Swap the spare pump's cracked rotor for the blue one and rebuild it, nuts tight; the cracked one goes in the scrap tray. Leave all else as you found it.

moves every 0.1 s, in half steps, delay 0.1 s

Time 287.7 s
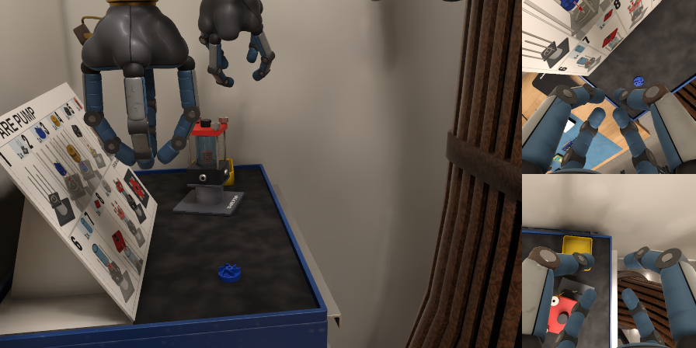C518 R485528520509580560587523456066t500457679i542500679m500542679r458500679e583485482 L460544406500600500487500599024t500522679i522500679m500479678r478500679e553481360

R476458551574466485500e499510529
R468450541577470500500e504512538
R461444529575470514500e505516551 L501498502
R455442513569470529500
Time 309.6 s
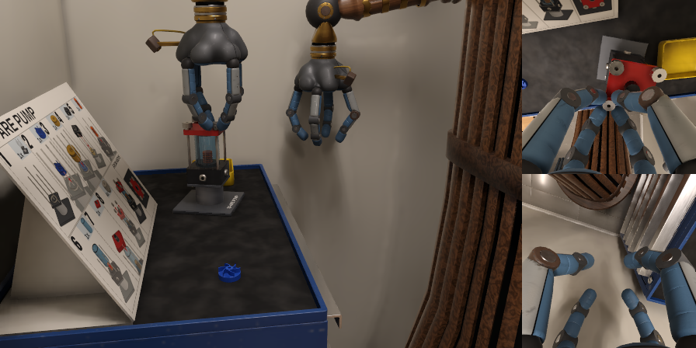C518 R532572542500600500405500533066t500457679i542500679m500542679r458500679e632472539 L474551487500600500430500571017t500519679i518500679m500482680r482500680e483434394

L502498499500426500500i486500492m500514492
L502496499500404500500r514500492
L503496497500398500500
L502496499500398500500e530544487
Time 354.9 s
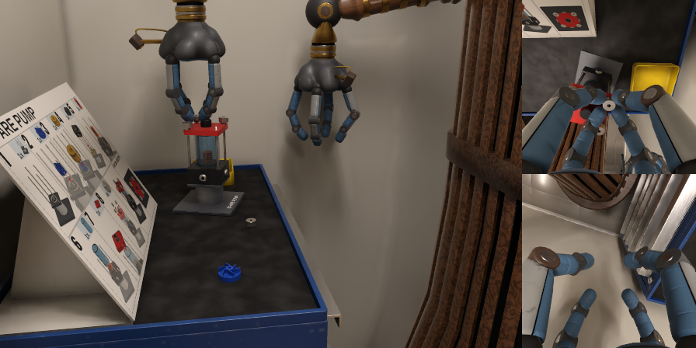C518 R532572542500600500405500533066t500457679i542500679m500542679r458500679e632472539 L463550504500600500424500565019t500519679i519500679m500481679r481500679e482433413

Lt500495500i499500499m500501499r500500499
L502500499500500500500t500497497i493500496m500506496r507500496
Lt500493495i487500492m500512493r513500493
Lt500490493i482500490m500517490r518500490
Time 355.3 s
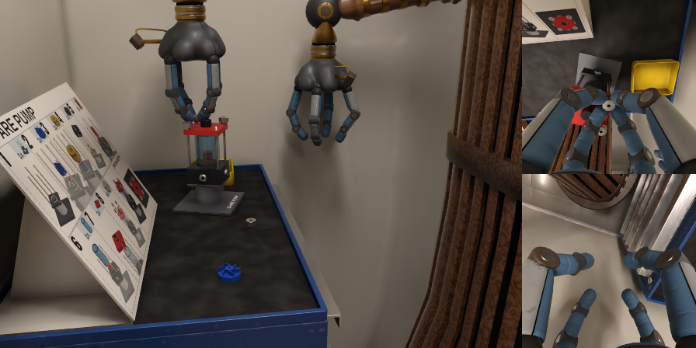C518 R532572542500600500405500533066t500457679i542500679m500542679r458500679e632472539 L463550504500600500426500567016t500518679i518500680m500482679r482500679e481432413

L502498499500486500500m500516491r516500491
L502498499500450500500t500491495
L502498499500418500500i484501491m501515492e510518494
L502498499500406500500
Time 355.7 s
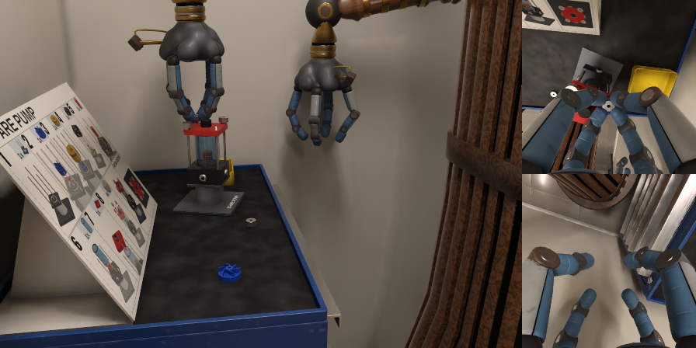C518 R532572542500600500405500533066t500457679i542500679m500542679r458500679e632472539 L463550504500600500411500546014t500517678i517499679m499483679r484500679e482434412

L502498499500404500500
L502498499500402500500e515526492
L502498499500402500500
L504498499500402500500
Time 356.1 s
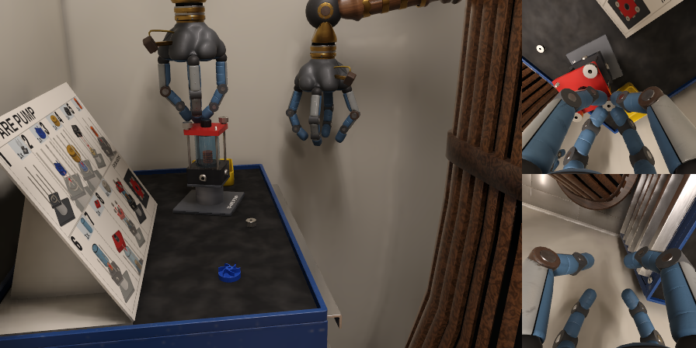C518 R532572542500600500405500533066t500457679i542500679m500542679r458500679e632472539 L463550504500600500403500474014t500517678i517500679m499483679r484500679e485439411

L504498499499402502500e518526494
L502498499499400502500
L502498499500400500500
L502498499500400500500r515498491e521530497
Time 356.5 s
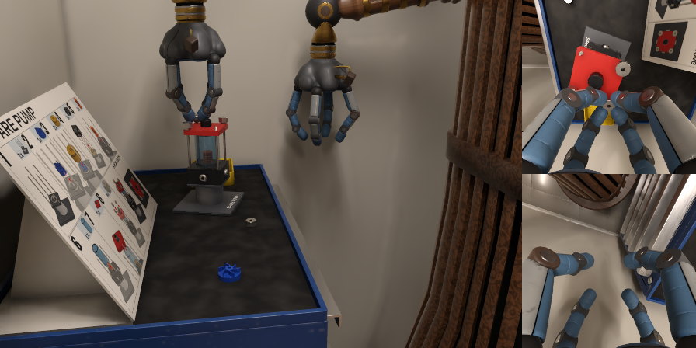C518 R532572542500600500405500533066t500457679i542500679m500542679r458500679e632472539 L463550504500600500448500415014t500517678i517500679m499483678r484501679e489446409

L502498499500400500500
L504498499500398500500
L504498499500398500500e525530500
L504498499500400500500
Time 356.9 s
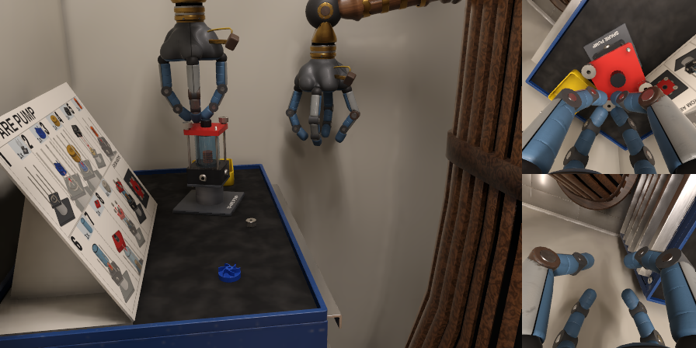C518 R532572542500600500405500533066t500457679i542500679m500542679r458500679e632472539 L463550504501600500522500402014t500517678i517500679m499483678r483500679e495454408

L504498499499398502500
L504498499499396502500e531532506
L504498499500396500500
L502498499500394500500i484502491m502514492r516498491e531530508
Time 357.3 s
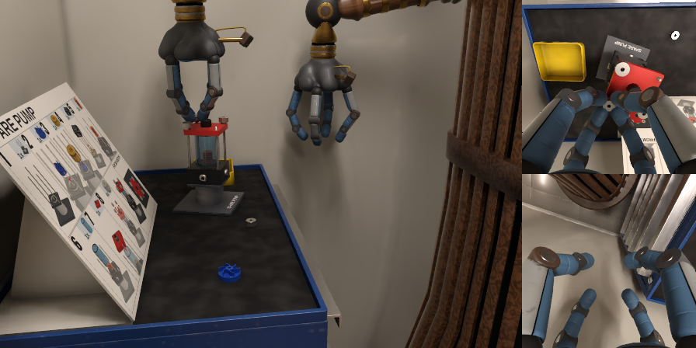C518 R532572542500600500405500533066t500457679i542500679m500542679r458500679e632472539 L463550504500600500585500447014t500517678i517500679m499483679r483500679e501460409

L502498499499394502500
L504498499499396502500e532528511
L504498499500394500500
L504498499500394500500
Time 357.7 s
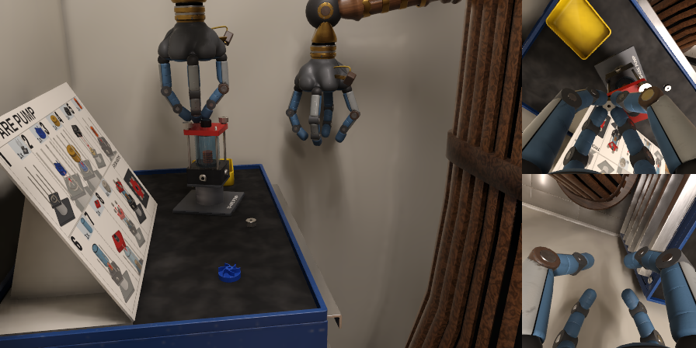C518 R532572542500600500405500533066t500457679i542500679m500542679r458500679e632472539 L463550504500600500597500524014t500517678i517500679m500483679r483500679e508467411

L504496499499394502500e529522514
L504494499499394502500
L502494499499402502500
L502496499499440502500
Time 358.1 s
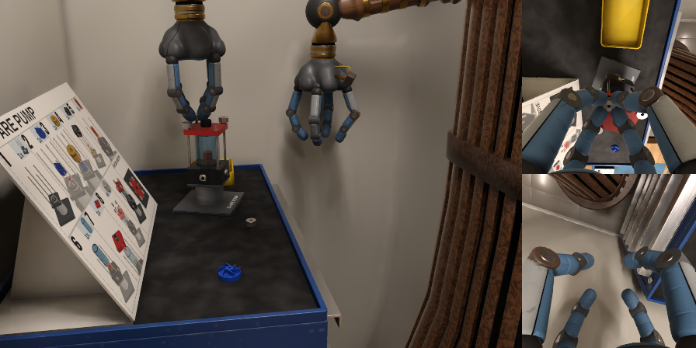C518 R532572543500600500405500533066t500457679i542500679m500542679r458500679e632472539 L463550504501600500542500591014t500517678i517500679m500483678r483500679e517474415

hold
L503498497500498500500
hold
L503496497500506500500
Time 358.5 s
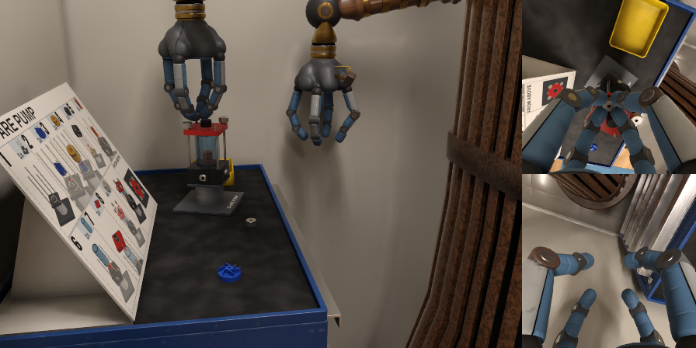C518 R532572543500600500405500533066t500457679i542500679m500542679r458500679e632472539 L463549504500600500534500594014t500517678i517500679m500483678r483500679e518474416

L502476499500532500500e482488489
L503458495502562501500e473482478
L506460477500584500500e477484463
L511472458500596500500e482488450
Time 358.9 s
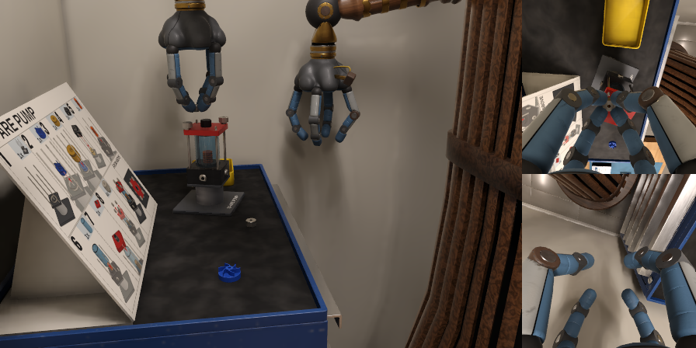C518 R532572543500600500405500533066t500457679i542500679m500542679r458500679e632472539 L463544503500600500562500578014t500517678i517500679m500483678r483500679e515473413

L515484452500588500500e487492447
L514492456500570500500e492494454
L511498458499560498500e492494459
L513498458499558498500e492492459
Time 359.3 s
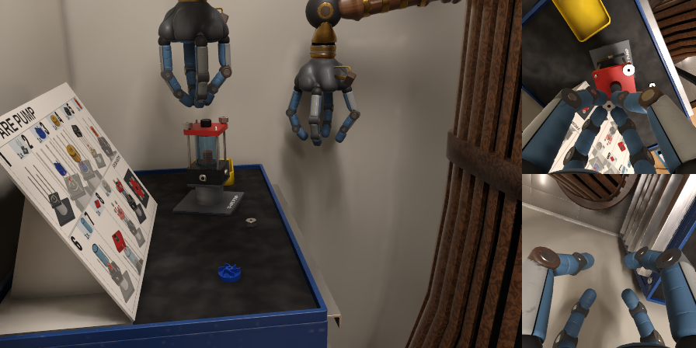C518 R532572542500600500405500533066t500457679i542500679m500542679r458500679e632472539 L465541494499600501596501528014t500517678i517500679m500483678r483500679e513471402

L515498450498572499500e492488446
L517498438500590500500e488480430
L517500428501600498500e484472421
L520498425499602498500e478462420
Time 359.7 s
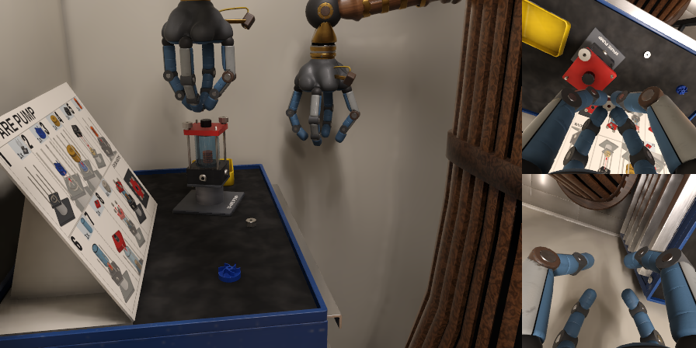C518 R532572543500600500405500533066t500457679i542500679m500542679r458500679e632472539 L468541482499600501595501468014t500517678i517500679m500483678r483500679e512469389

L520502425498604499500e476454421
L520516427498604499500e477448423
L519536430499598498500e480454435
L515578446499572498500e496480462
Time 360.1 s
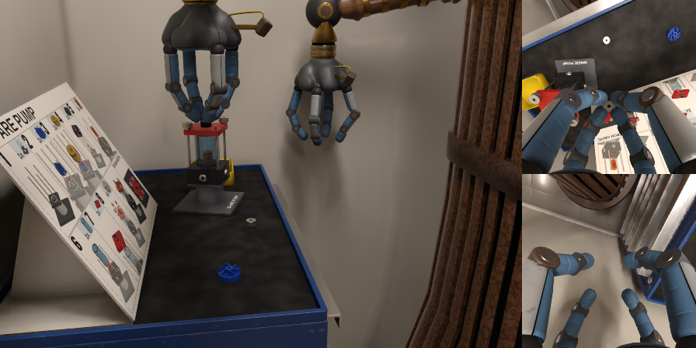C518 R532572542500600500405500533066t500457679i542500679m500542679r458500679e632472539 L472544466499600500545501410014t500517678i517500679m500483678r483500679e508460371

L512616464501542498500e512508495
L510634480501518498500e521530520
L506632487e524538535
L504610493
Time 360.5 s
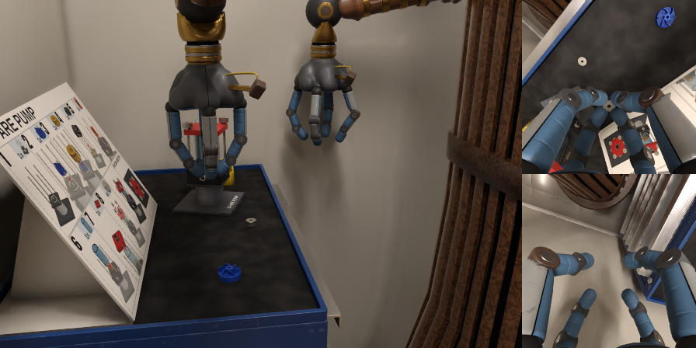C518 R532572542500600500405500533066t500457679i542500679m500542679r458500679e632472539 L474570459501600500517500402014t500517678i517500679m500483678r483500679e509460368

L503582497
L503558497
L502544499
L502538499
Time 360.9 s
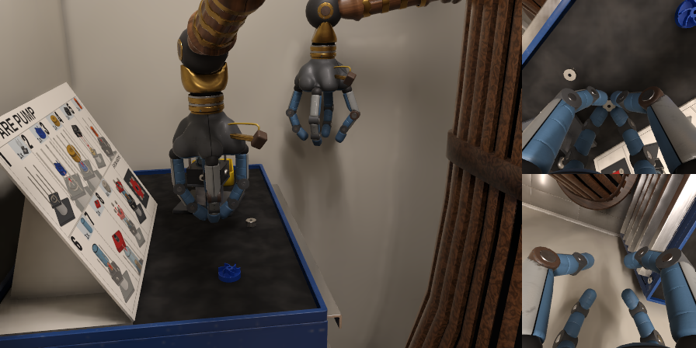C518 R532572542500600500405500533066t500457679i542500679m500542679r458500679e632472539 L474587458501600500518500402014t500517678i517500679m500483678r483500679e514466375

L504532499t500493496i489501494m501510495r511498494
L502518501t500498499i497500499m500503499r503500499
Lt500501500i501500500m500499500r499500500
Lt500502500i501500500m500499500r499500500
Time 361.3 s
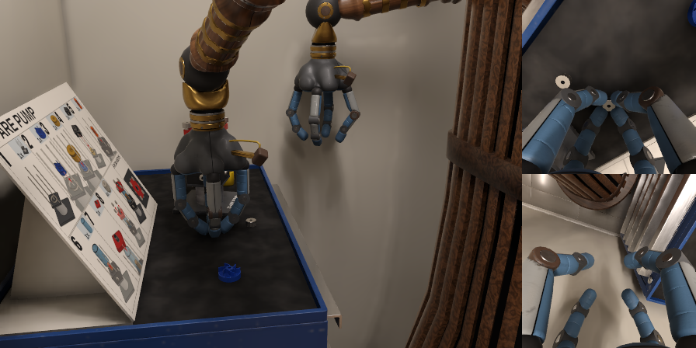C518 R532572542500600500405500533066t500457679i542500679m500542679r458500679e632472539 L474593458501600500518500402015t500518679i518500679m500483679r483500679e515469379

L502498499i502500499m500498499r498500499
Lt500502499i502500499m500498499r498500499
Lt500504500i506500500m500495500r494500500
Lt500504500i505500500r495500500
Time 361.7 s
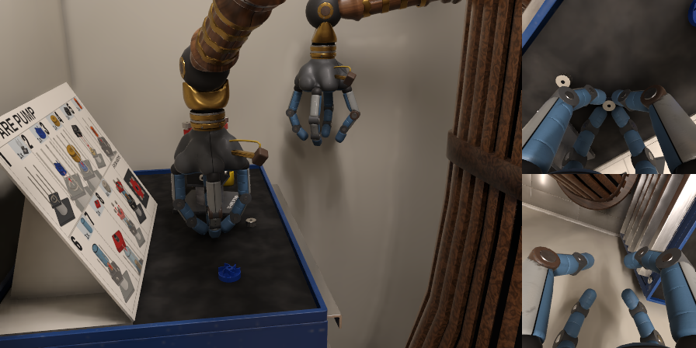C518 R532572542500600500405500533066t500457679i542500679m500542679r458500679e632472539 L474593458500600500518500402020t500520678i520500679m499481678r481500678e515469379

hold
Li501500500
hold
hold
L502472499
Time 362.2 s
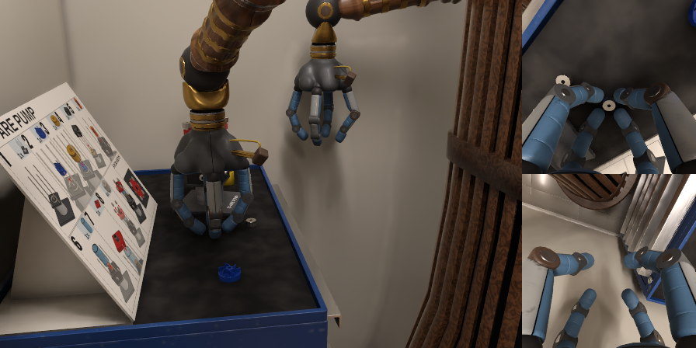C518 R532572542500600500405500533066t500457679i542500679m500542679r458500679e632472539 L474593458500600500518500402027t500523678i524500679m499476679r476500679e515469379

L502442501500506500500t500498500i498500500m501502500r502500500e483478473
L500416500500530500500t500498499i496500498m501505498r504500498e462456465
L501398502500556500500t500499501i498500500m500502500r502500501e446436463
L501388504500582500500t500498499i496500498m500504498r503500498e430416467
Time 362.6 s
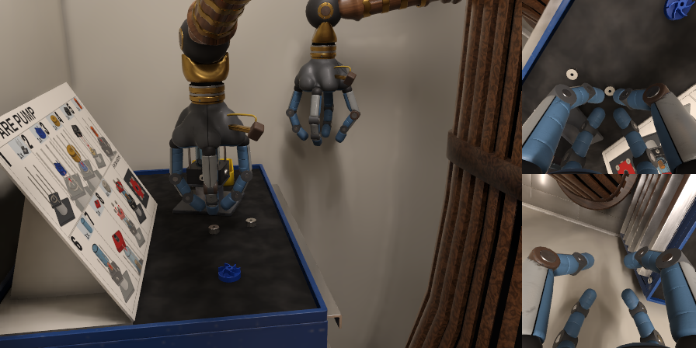C518 R532572542500600500405500533066t500457679i542500679m500542679r458500679e632472539 L474579459500600501503501400023t500522678i522500678m500479678r478500678e511464373

L502386507498600499500t500495498i492500496m500508496r508500496e421402479
L502386509498608499500t500500501i500500501m500499500r500499500e418394488
L502392515499608498500t500502501i503500502m500497502e423392500
L506410531499608498500r495500503e429400524
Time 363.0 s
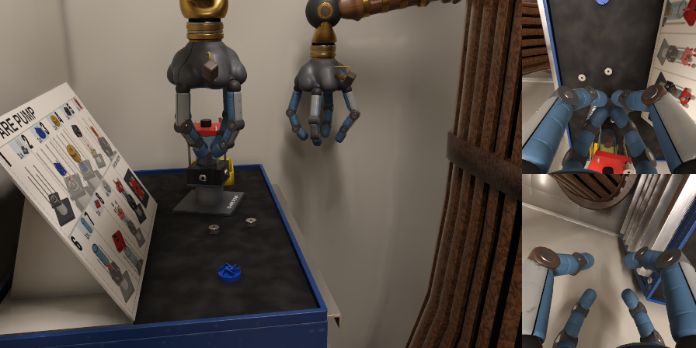C518 R532572542500600500405500533066t500457679i542500679m500542679r458500679e632472539 L474554460499600500434499425017t500520678i518500677m500483677r482500677e495444367

L507430552499608498500e437414551
L506456576499606498500e445436582
L508478595501606498500m500499500e453454605
L509492606500604500500e463464616
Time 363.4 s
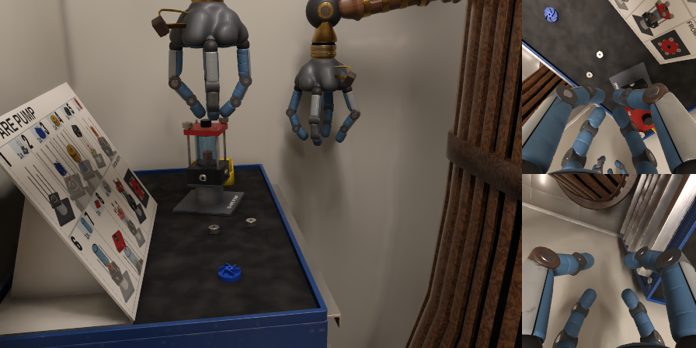C518 R532572542500600500405500533066t500457679i542500679m500542679r458500679e632472539 L475541476500600500400500507023t500522679i522500679m500479679r478500679e479423384

L508496608500602500500e475474617
L508500600502594501500e486482608
L508504585502582501500e495486590
L505514551502552501500
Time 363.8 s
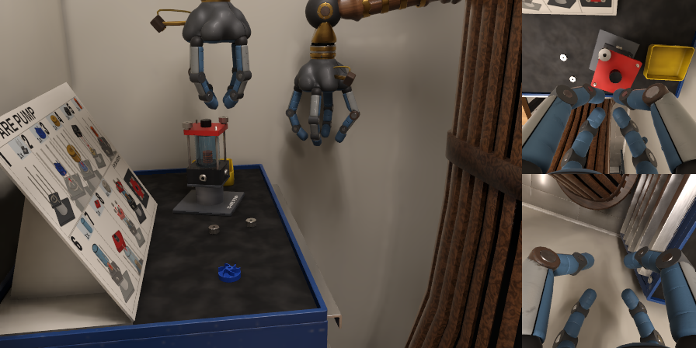C518 R532572543500600500405500533066t500457679i542500679m500542679r458500679e632472539 L477542497500600499424501565024t500522679i522500679m500478679r478500679e476419404

L503524519502522501500
L504522501502508501500
L503510495
L501502496
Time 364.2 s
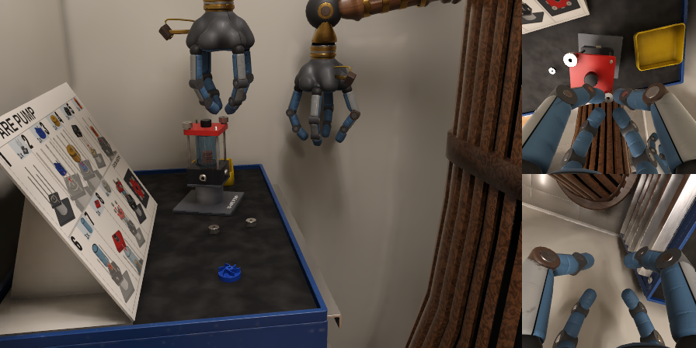C518 R532572542500600500405500533066t500457679i542500679m500542679r458500679e632472539 L477546502501600500437501578024t500522679i522500679m500478679r478500679e477421413

hold
hold
hold
L503508497
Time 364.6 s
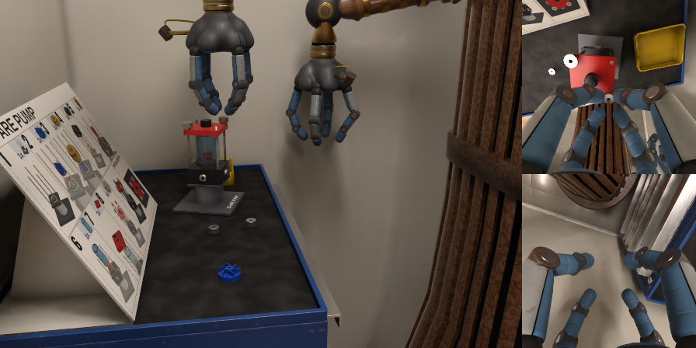C518 R532572543500600500405500533066t500457679i542500679m500542679r458500679e632472539 L477546502500600500437500578024t500522679i522500679m500478679r478500679e477421413

L503518497
L503522497
L503518497t500498500i497500500m500503500r502500500
L502510499502496501500t500496500i495500500m500505500r504500500
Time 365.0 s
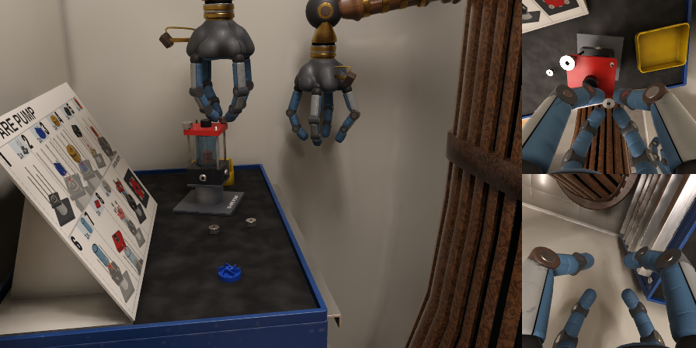C518 R532572542500600500405500533066t500457679i542500679m500542679r458500679e632472539 L477550501500600500437500578024t500522679i520500678m500478679r478500679e478423414

L502504499500494500500t500496500i502500501m500505500r505500500
L502502499500496500500t500496500m500505500r505500500
L504502499t500496500m500500499r501500500
Lt500498498i496501498m500506496r505500497
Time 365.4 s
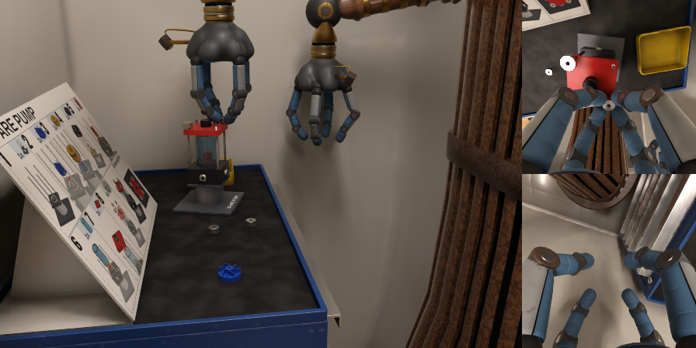C518 R532572542500600500405500533066t500457679i542500679m500542679r458500679e632472539 L477551502500600500435500576017t500518679i518499678m500481680r482500679e478424414

Lt500494496i489501496m500512493r510500494
L503500497500494500500t500491494i485501493m500517491r514500492
L503500497500460500500e503510495
L504500499502422501500i487500493m500515492
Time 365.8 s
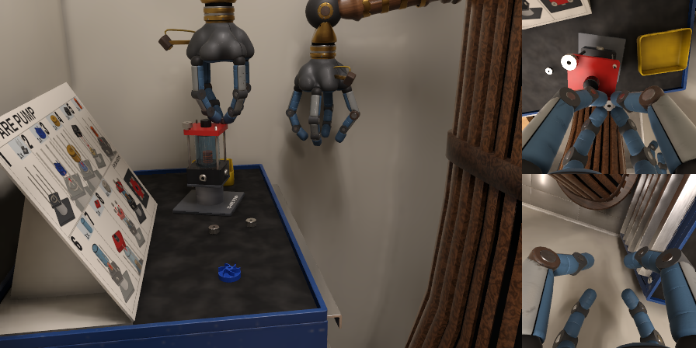C518 R532572542500600500405500533066t500457679i542500679m500542679r458500679e632472539 L477551501500600500430500572014t500517678i516500677m500483678r483500678e478425414

L504498499502404501500t500492496m499514493e511528480
L502498499500402500500i488498494
L502500499500402500500r513502493
L502500499500400500500i487497494e517534484
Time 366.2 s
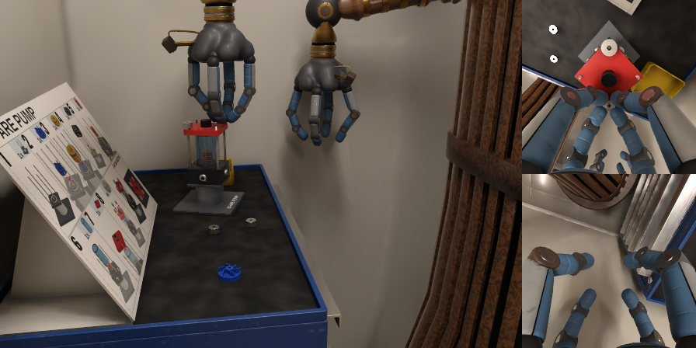C518 R532572542500600500405500533066t500457679i542500679m500542679r458500679e632472539 L477551501500600500400500499013t500517678i516501678m501484678r483499678e481433409

L502500499500400500500
L502500499500400500500i487497493m498513493
L502500499500398500500e523538485
L502500499500398500500
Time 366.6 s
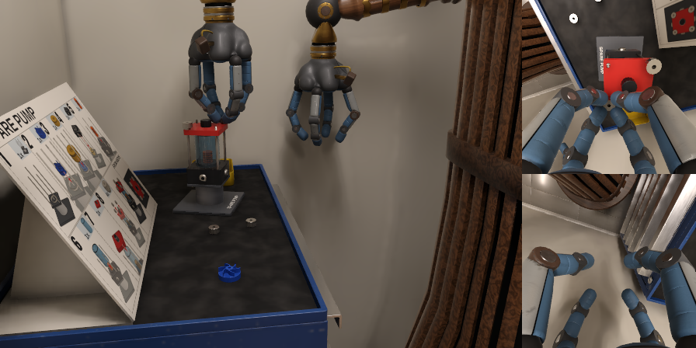C518 R532572542500600500405500533066t500457679i542500679m500542679r458500679e632472539 L477551501500600500422500437013t500517678i516501678m501484678r483500678e485439406

L502500499500398500500
L502500499499398502500e528540489
L504500499499396502500
L502500499499396502500i487496493m498513493r513503493e533544492
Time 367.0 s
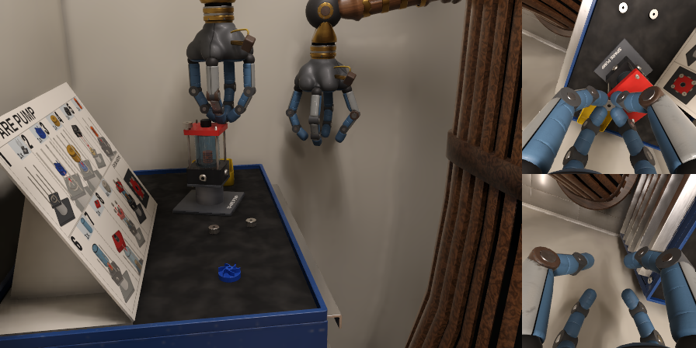C518 R532572542500600500405500533066t500457679i542500679m500542679r458500679e632472539 L477551501500600500489500401013t500517678i516501678m501484678r483500678e490447404

L502498499500394500500
L502498499500394500500e538544496
L502500499499394502500
L502500499499394502500e541544501
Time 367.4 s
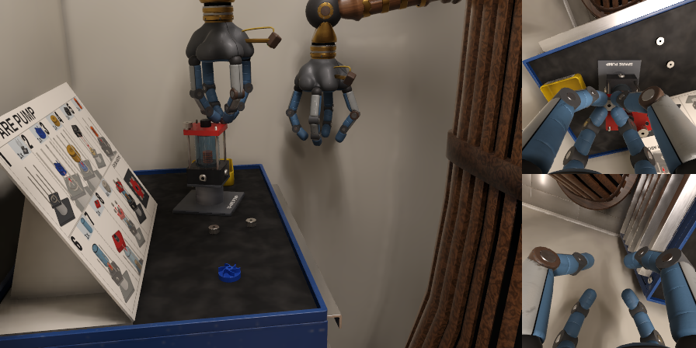C518 R532572542500600500405500533066t500457679i542500679m500542679r458500679e632472539 L477551502501600500565499424014t500517678i516500678m500484679r483501678e498457402

L504500499501394502500
L504500499499394502500e546542506
L502500499500392500500
L502500499500392500500e548538513
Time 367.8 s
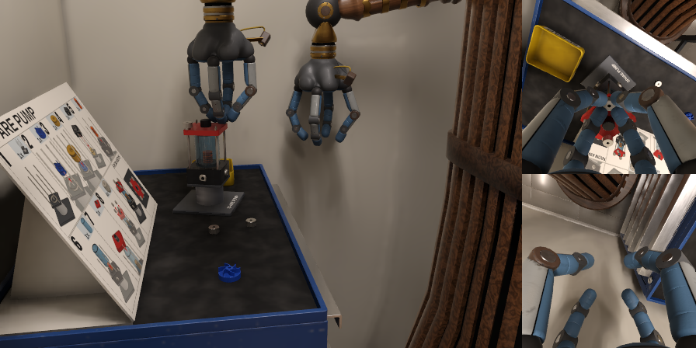C518 R532572542500600500405500533066t500457679i542500679m500542679r458500679e632472539 L477551502501600500600499495014t500517678i516500678m500484679r483501678e508467403

L504500499499390502500
L504500499499388502500e547534517
L504498499499390502500t500495498i492498496m499508496r508501496
L504500499499392502500t500499499i498500499m500502499r501500499e544526522
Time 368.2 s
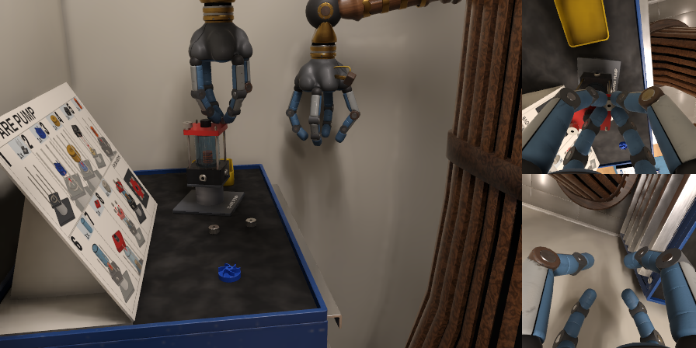C518 R532572543500600500405500533066t500457679i542500679m500542679r458500679e632472539 L477551501501600500570499571014t500517678i516499678m500483679r483501678e519476406

L504498499500414500500t500501500i501500500m500499500r499500500
L504494499500494500500t500501500i501500500m500499500r499500500
L502490499499572502500t500502500i501499500m499499500r498501500e469482485
L502490499501606502500t500503500i501500499m499498499r497500500e450470476
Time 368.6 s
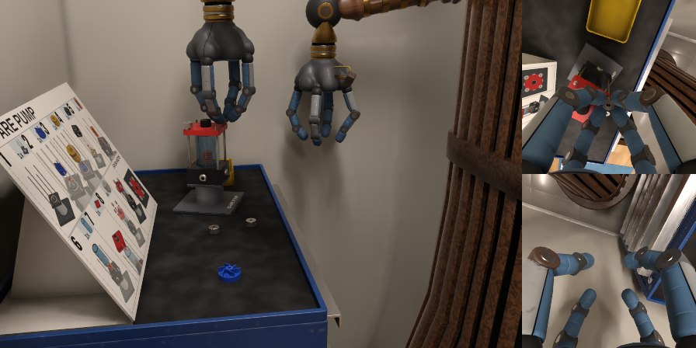C518 R532572543500600500405500533066t500457679i542500679m500542679r458500679e632472539 L477550502501600500545500589018t500518678i519499679m500481680r482500679e525479409

L502492499500612500500t500504500i503500499m500497499r496500500e448466478
L501494498500612500500e447464482
L502496499501612498500t500502500i503500501m500497500r497500500
L502496499501610498500i503500501m500498500e450458487
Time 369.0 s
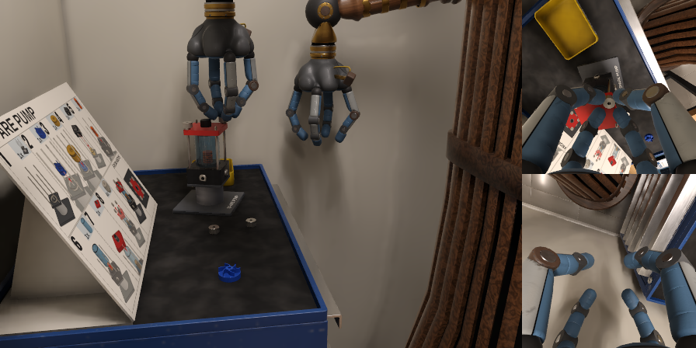C518 R532572542500600500405500533066t500457679i542500679m500542679r458500679e632472539 L477549502499600500597501525024t500522678i521499677m500478678r478501679e514472404

L502498499500608500500t500501500
L503498497500606500500e450454493
L502498499501606498500
L501496498501606498500e452450500
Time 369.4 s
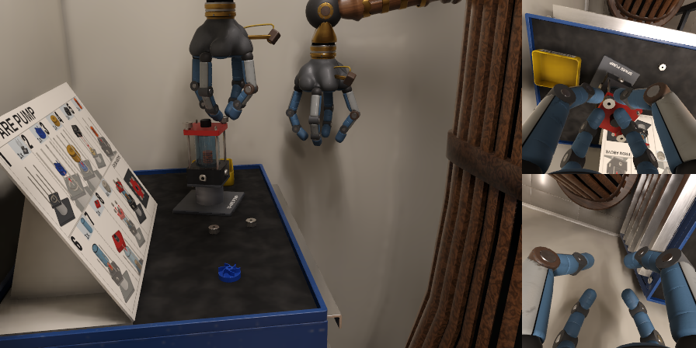C518 R532572543500600500405500533066t500457679i542500679m500542679r458500679e632472539 L477549501499600500584500445026t500523678i523499678m500477678r477501678e504463402

L502498499501606498500
L502498499500606500500r500499500e460452504
L502498499500604500500
L502496499500602500500
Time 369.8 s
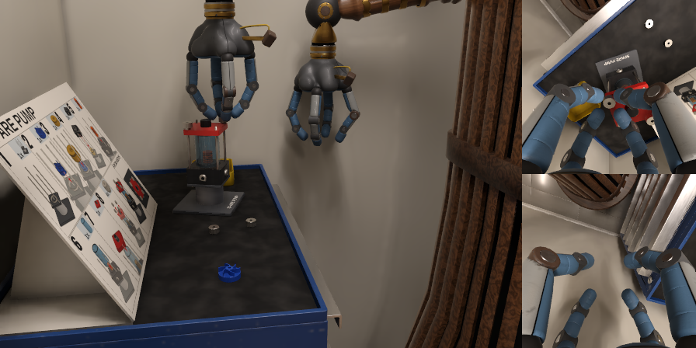C518 R532572542500600500405500533066t500457679i542500679m500542679r458500679e632472539 L477549502499600500518500402027t500523678i523499678m500477678r477500678e494453402

L502498499501602498500e466454510
L503498497501602498500
L501498496500600500500
L502498499500600500500e475456516
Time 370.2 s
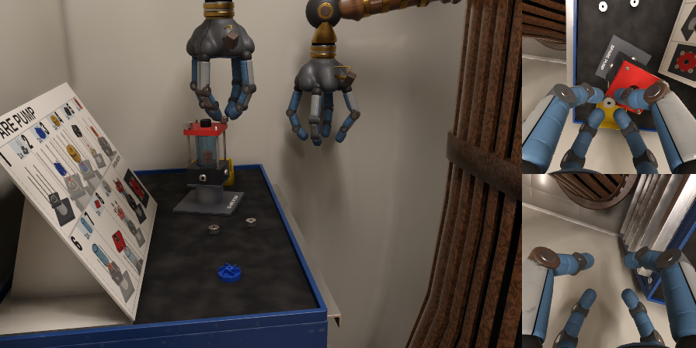C518 R532572542500600500405500533066t500457679i542500679m500542679r458500679e632472539 L477549501500600500444500417027t500523678i523499678m500477678r477500678e487443404

L504498499500602500500
L502496499500600500500
L503498497500598500500e481464516
L503500497500598500500
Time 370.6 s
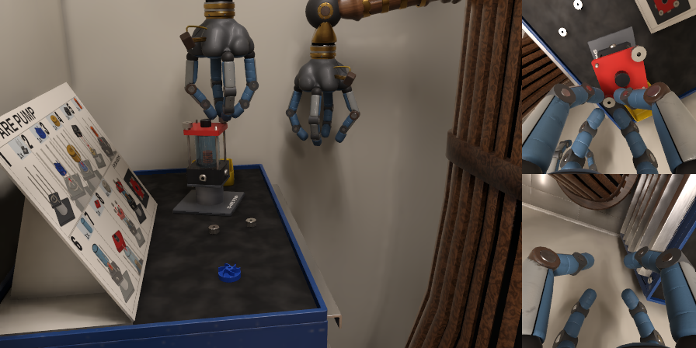C518 R532572542500600500405500533066t500457679i542500679m500542679r458500679e632472539 L477549502500600500402500480027t500523678i523499678m500477678r477500678e482434407

L502502499500598500500e485466519
L502504499500596500500t500496500i496501500m500504500r504500500
L501506498500596500500
L503506497501590498500m500504500r504500500e492478521
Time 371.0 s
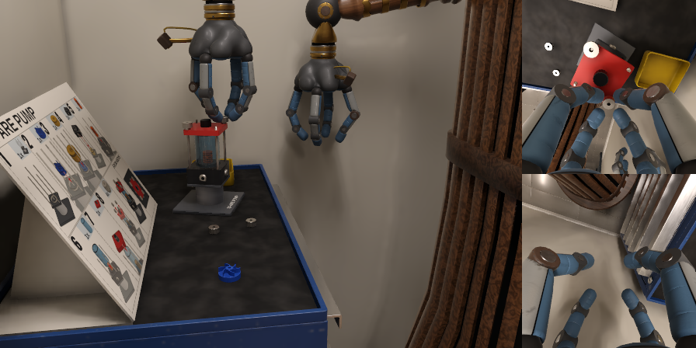C518 R532572542500600500405500533066t500457679i542500679m500542679r458500679e632472539 L477550502500600500414500551024t500521678i522500679m500478679r478500679e479427411

L503502497501556498500t500496500i496500500m500505500r505500500
L502500499502520501500t500496500i501500500m500505500
Li502500501m500505500r505500500
Lt500500499i500501500m500502499r501500499
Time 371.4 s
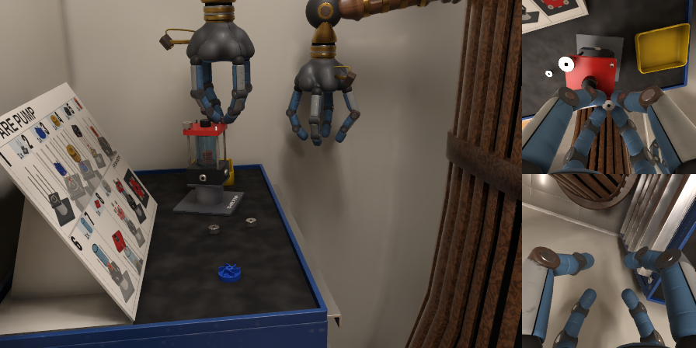C518 R532572543500600500405500533066t500457679i542500679m500542679r458500679e632472539 L477551502500600500437500578016t500518679i519499678m500482679r482500679e478424414

L503500497500492500500t500497498i493501498m500507496r506500497
L502500499500458500500t500492495i488501494m500512492r511500493
L502500499500420500500t500490495i486500493m500515492r514500492e509524488
L502500499500404500500m500514492
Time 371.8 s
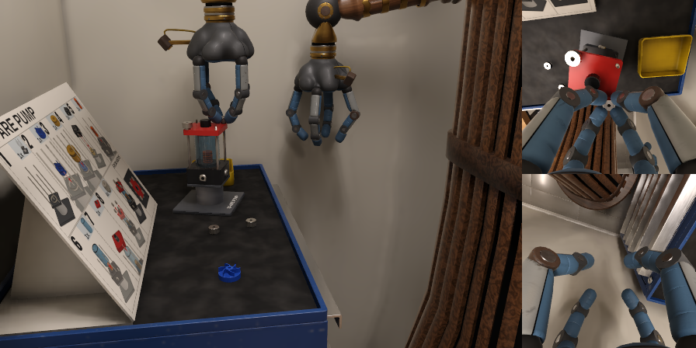C518 R532572543500600500405500533066t500457679i542500679m500542679r458500679e632472539 L477551501500600500422500562014t500517678i517500678m500483678r484500678e478425413

L502498499500402500500
L502498499500402500500i487500493r513501493e514532485
L502498499500402500500
L502498499500402500500
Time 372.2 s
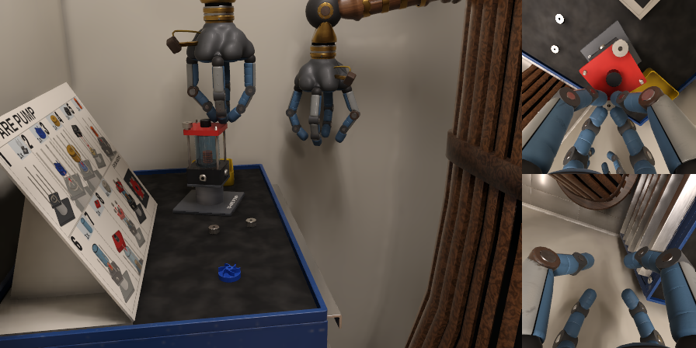C518 R532572542500600500405500533066t500457679i542500679m500542679r458500679e632472539 L477551502500600500400500492013t500517678i517500678m500484678r484500678e481432409

L503498497500400500500e518536486
L503498497499400502500
L502498499499400502500
L502498499500398500500e526540488
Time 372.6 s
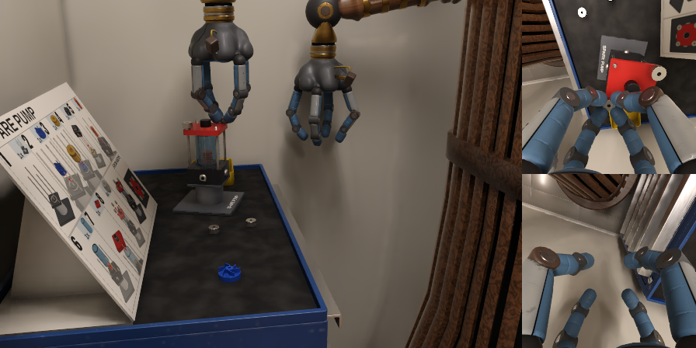C518 R532572543500600500405500533066t500457679i542500679m500542679r458500679e632472539 L477551502500600500433500426013t500517678i517500678m500484678r484500678e485440406

L502498499500398500500
L504498499500398500500e529540491
L504498499500398500500
L504498499500396500500e535544495
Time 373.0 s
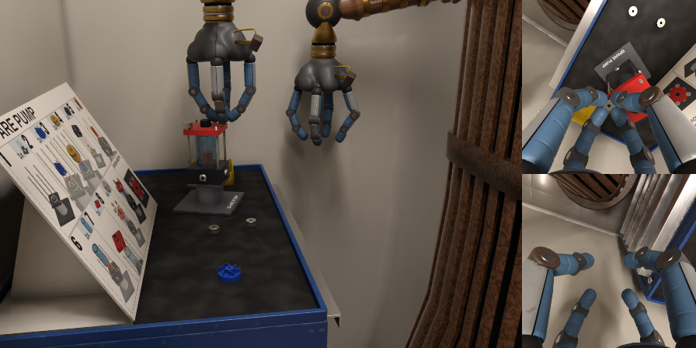C518 R532572542500600500405500533066t500457679i542500679m500542679r458500679e632472539 L477551502501600500505500400013t500517678i517500678m500484678r484500678e492449403

L504498499499394502500
L504498499499394502500e540544498
L504498499500394500500
L504498499500394500500e543542503
